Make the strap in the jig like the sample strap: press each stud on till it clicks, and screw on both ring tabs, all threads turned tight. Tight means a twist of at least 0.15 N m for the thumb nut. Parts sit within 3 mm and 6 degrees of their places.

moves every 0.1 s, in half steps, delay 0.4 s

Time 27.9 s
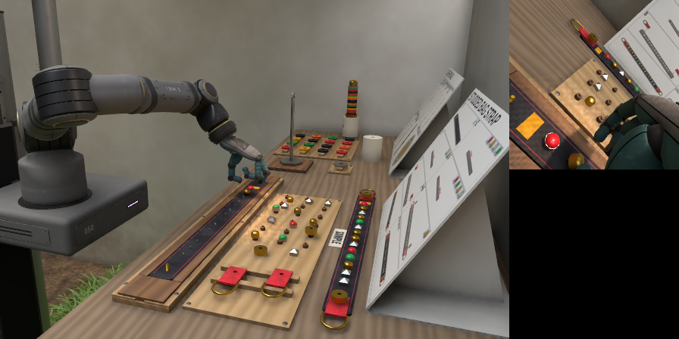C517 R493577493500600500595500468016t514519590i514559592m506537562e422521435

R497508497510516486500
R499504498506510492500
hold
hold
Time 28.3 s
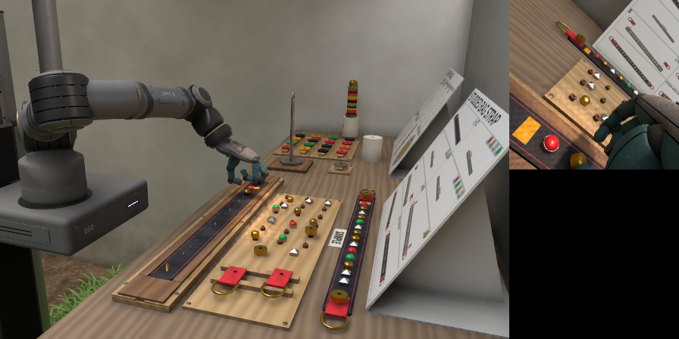C517 R493578492510599505591493459016t514519590i514559592m506537562e420523434

hold
R499490498507494502500
R498484494517488505500
R500490489535476509500
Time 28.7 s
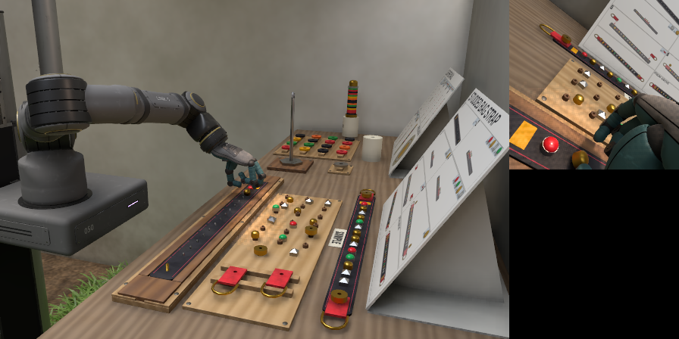C517 R493579492517598508587489451016t514519590i514559592m506537562e420524433

R502502489551468512500
R506510487559464511500e426592454
R507512489558466507500
R506510492546474505500
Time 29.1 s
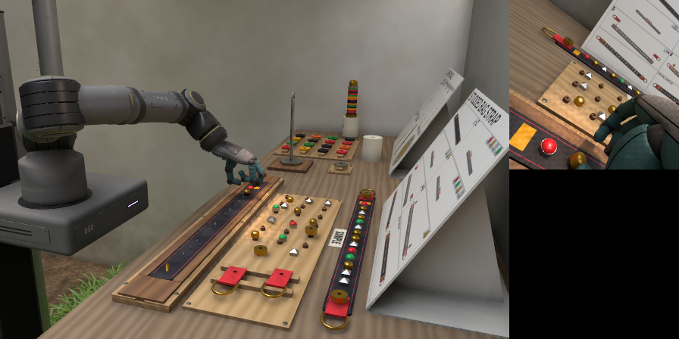C517 R493577492515598514589493454016t514519590i514559592m506537562e418525432

R504506494532482501500
R503502497517492500500
R501502497508496499500
hold
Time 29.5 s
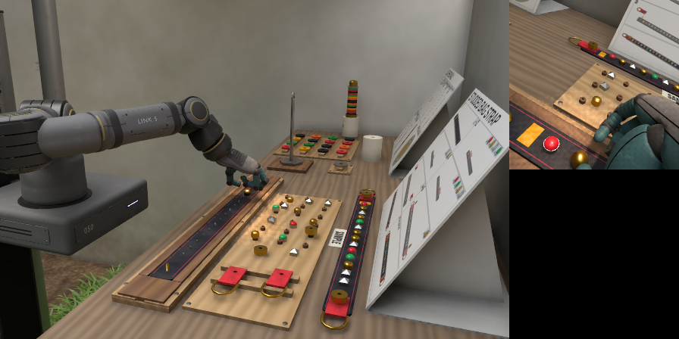C517 R493579491504589546596510473016t514519590i514559592m506537562e406537424

R500500500
hold
R501502502
R500510506
